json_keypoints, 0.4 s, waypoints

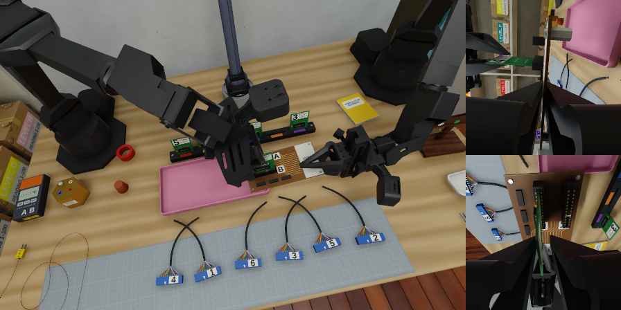R 342 -9 179, -2 53 -85, -100 0 2, 12. L 351 81 123, 0 -99 -11, -3 11 -99, 1. Camera 576 -63 573, -54 1 -84, 18 98 -11
{"right": {"points": [344.1, -72.4, 280.4, 358.4, -8.8, 178.3, 326.0, -8.8, 178.9]}, "left": {"points": [351.1, 200.3, 135.9, 350.6, 82.1, 112.9, 351.3, 79.9, 133.4]}}

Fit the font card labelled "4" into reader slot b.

{"right": {"points": [343.6, -72.8, 280.2, 369.3, -9.6, 177.5, 312.9, -9.7, 178.8]}, "left": {"points": [351.0, 200.3, 136.3, 350.3, 82.2, 113.2, 350.9, 79.9, 133.1]}}
